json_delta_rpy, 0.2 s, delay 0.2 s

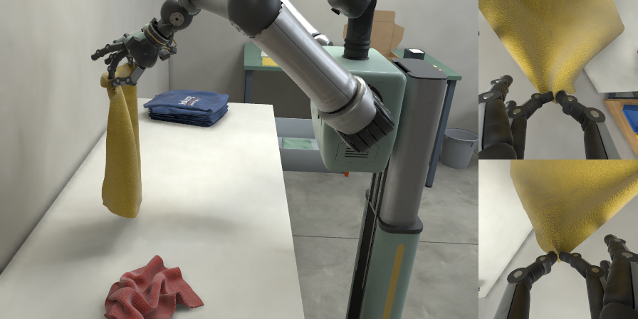R 653 -173 1279, 67 4 -74, 53 68 51, 0, tips 0 -10 144, 23 78 145, 0 8 145, -23 77 145. L 658 36 1283, 68 -6 -73, -54 64 -55, 1, tips 0 5 144, 23 -78 145, 0 -13 145, -23 -78 145. Base. Camera 344 1246 1625, -1 -91 -41, -100 -1 5

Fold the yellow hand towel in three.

{"right": {"position": {"x": 0.2, "y": 0.5, "z": -7.7}, "rotation": {"roll": -3.0, "pitch": -0.3, "yaw": 2.8}}, "left": {"position": {"x": 0.4, "y": -0.7, "z": -7.6}, "rotation": {"roll": 2.7, "pitch": -0.9, "yaw": -2.3}, "grip": 0.00}}
